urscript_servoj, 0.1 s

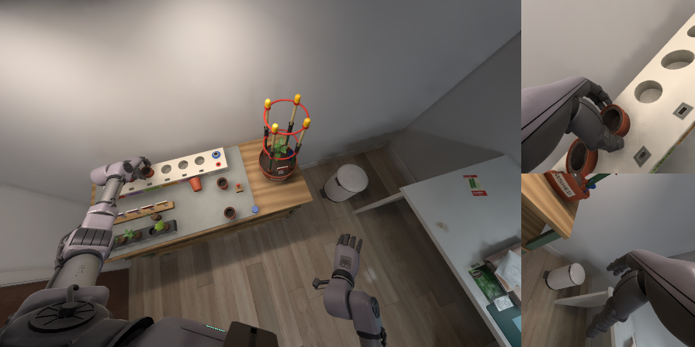R joints -43 22 133 150 47 -160, 281 -314 171, 24 -51 -83, 97 11 21, 96, tips 15 -12 123, 26 105 124, 5 106 125, -16 106 122, -40 102 103. L joints 10 44 52 56 -36 -18, 438 679 101, 1 2 -100, -97 -26 -1, 60, tips 15 -7 125, 24 -82 126, 5 -82 126, -12 -42 56, -28 -39 51. Torso joints 674. Base. Camera 217 14 924, 39 9 -92, 23 -97 0
servoj([-0.7468, 0.3807, 2.3211, 2.6189, 0.8224, -2.7936]) # right
rq_move(0) # right
set_thumb([0.015, -0.012, 0.123]) # right
set_index([0.026, 0.105, 0.124]) # right
set_middle([0.005, 0.106, 0.125]) # right
set_ring([-0.016, 0.106, 0.122]) # right
set_little([-0.040, 0.102, 0.103]) # right
servoj([0.1746, 0.7660, 0.9153, 0.9790, -0.6284, -0.3183]) # left
rq_move(95) # left
set_thumb([0.015, -0.007, 0.125]) # left
set_index([0.024, -0.082, 0.126]) # left
set_middle([0.005, -0.082, 0.126]) # left
set_ring([-0.012, -0.042, 0.056]) # left
set_little([-0.028, -0.039, 0.051]) # left
set_torso([0.674])
set_base([0.000, 0.000, 0.0000])

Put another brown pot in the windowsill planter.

servoj([0.1738, 0.7660, 0.9163, 0.9786, -0.6284, -0.3172]) # left
rq_move(73) # left
set_thumb([0.015, -0.005, 0.125]) # left
set_index([0.024, -0.087, 0.126]) # left
set_middle([0.005, -0.087, 0.126]) # left
set_ring([-0.012, -0.039, 0.062]) # left
set_little([-0.028, -0.038, 0.056]) # left
set_base([0.000, 0.000, 0.0001])
